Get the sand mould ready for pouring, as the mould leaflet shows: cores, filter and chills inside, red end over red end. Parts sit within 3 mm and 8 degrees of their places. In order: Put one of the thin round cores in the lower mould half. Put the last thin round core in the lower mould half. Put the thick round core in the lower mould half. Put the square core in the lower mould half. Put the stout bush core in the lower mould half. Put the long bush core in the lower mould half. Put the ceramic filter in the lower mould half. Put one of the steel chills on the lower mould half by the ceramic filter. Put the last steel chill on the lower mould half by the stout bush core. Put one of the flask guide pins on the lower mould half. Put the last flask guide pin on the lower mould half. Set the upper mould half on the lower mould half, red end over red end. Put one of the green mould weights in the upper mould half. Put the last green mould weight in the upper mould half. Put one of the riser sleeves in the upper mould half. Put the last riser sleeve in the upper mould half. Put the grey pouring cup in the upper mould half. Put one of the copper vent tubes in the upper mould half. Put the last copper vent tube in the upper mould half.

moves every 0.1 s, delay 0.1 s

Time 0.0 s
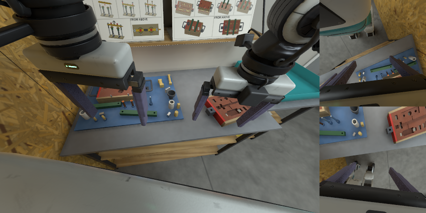C552 R546576293500600500599500483128e616519266 L474560286500600500401500517128e400505295 E510552

hold
R500502500 L500502500
R500508500e500508500 L500508500e500508500
R500517500e500517500 L500517500e500517500
R500523500e500522500 L500523500e500522500
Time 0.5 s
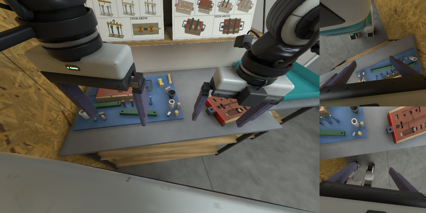C552 R546576293500600500599500483128e616518266 L474560286500600500401500517128e400504296 E510552

R500526500e500524500 L500526500e500524501
R500525500e500524500 L500525500e500523501
R500522500e500522500 L500522500e500522500
R500520500e500521500 L500520500e500521500
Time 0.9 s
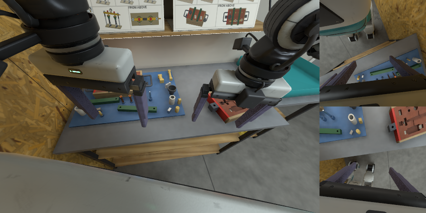C552 R546578293500600500599500483128e616519266 L474562286500600500401500517128e400505296 E510552

R500520500e500520500 L500519500e500520500
R500519500e500519500 L500519500e500520500
R500516500e500518500 L500516500e500518499
R500509500e499512500 L500509500e500512499
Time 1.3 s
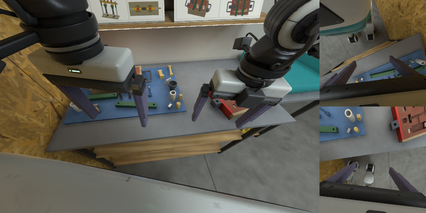C552 R546577292500600500599500483128e616519266 L474561286500600500401500517128e400505296 E510552

hold
hold
hold
hold
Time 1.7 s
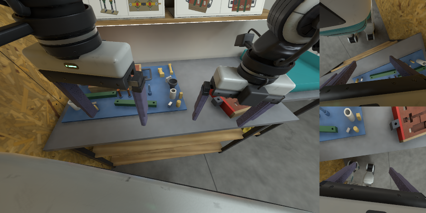C552 R546576293500600500599500483128e616519266 L474560286500600500401500517128e401505295 E510552

hold
B500500497
B500500490
B500500481
B500500472
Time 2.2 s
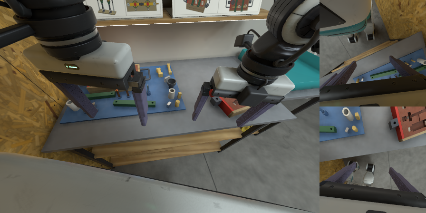C552 R546576292500600500599500483128e616519267 L474560286500600500401500517128e400505295 E510552

B500500462
R501500500 B500500453
L501500500 B500500446
B500500440
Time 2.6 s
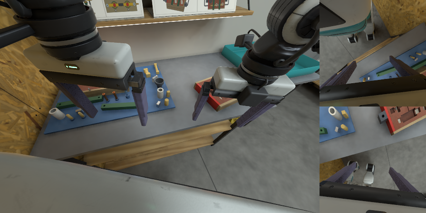C552 R547576293500600500599500483128e615519268 L474560286500600500401500517128e399506293 E510552

R500500499 B500500433
B500500428
B500500424
B500500422
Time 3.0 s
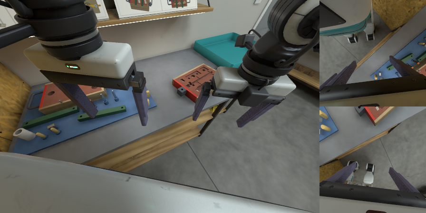C552 R547576292500600500599500483128e615519269 L474560286500600500401500517128e398505293 E510552

B500500420
B500500420
B500500420
B500500422
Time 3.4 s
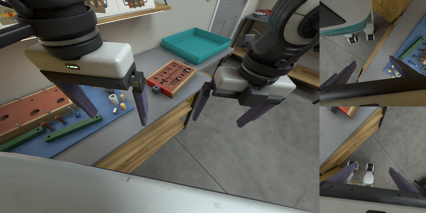C552 R547576292500600500599500483128e615519269 L474560286500600500401500517128e398505293 E510552

B500500426
B500500430
B500500435
B500500441
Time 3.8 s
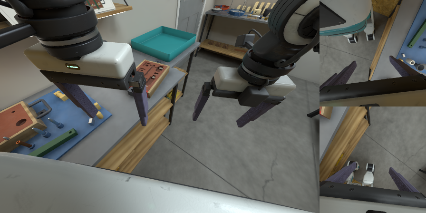C552 R547576292500600500599500483128e615519268 L474560286500600500401500517128e399505293 E510552

B500500449
B500500457
B500500465
B500500474
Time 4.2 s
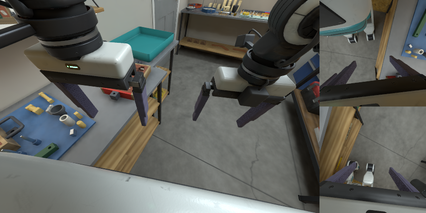C552 R547576292500600500599500483128e616519267 L474560286500600500401500517128e400505294 E510552

B500500483
R499500501 L499500500
B508500499
B522500501
